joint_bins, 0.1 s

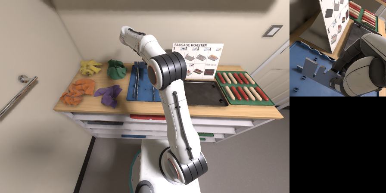R joints -27 35 67 -70 104 92, 716 162 1028, 20 1 -98, 3 -100 -1, 0, tips 21 57 177, 33 77 178, 9 77 178, -14 58 81, -31 59 74. Torso joints 477. Base. Head 3 53. Camera 16 161 1535, 60 3 -80, 5 -100 0

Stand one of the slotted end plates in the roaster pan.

134 120 141 131 119 130 0 128 128 128 128 128 128 128 128 128 128 128 128 128 128 128 128 128 128 128 128 128
